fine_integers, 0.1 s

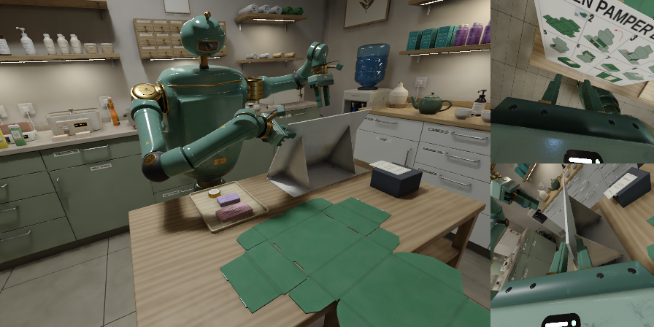R 448 143 226, -6 95 -31, 86 -11 -49, 18. L 359 429 285, 23 1 -97, 1 -100 -1, 40. Camera 1022 -426 444, -78 50 -38, 56 83 -5
44750,14347,22609,-16627,-10055,-6552,1783,35902,42907,28511,-31142,-81,-3554,3990

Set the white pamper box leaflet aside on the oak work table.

44639,14759,22460,-16683,-9983,-6607,0,35867,42796,28563,-31141,-81,-3562,3990
